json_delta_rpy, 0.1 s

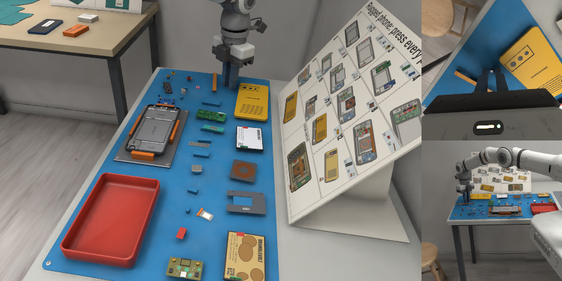R 702 395 13, 0 -1 -100, 50 -87 0, 15. Camera 502 -311 407, 17 75 -64, 98 -18 5

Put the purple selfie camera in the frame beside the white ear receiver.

{"arm": {"grip": 0.10}}
